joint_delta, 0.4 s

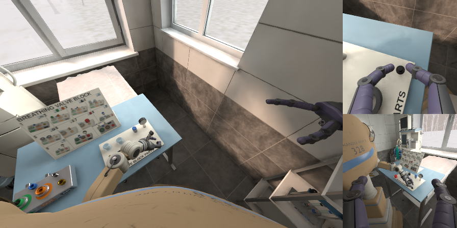R joints 20 78 -8 100 -70 66 132, 301 -305 469, -1 98 -19, 99 -2 -12, 126, tips 0 -74 146, 0 74 147. L joints -7 -3 -9 89 -16 -43 82, 401 118 50, 57 -34 -75, -51 -86 0, 22, tips 0 20 146, 0 -18 146. Torso joints 756. Base. Camera 89 2 729, 62 4 -78, 7 -100 0

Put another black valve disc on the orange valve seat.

L514500499435512550485501t500500500i500499500 B500500500
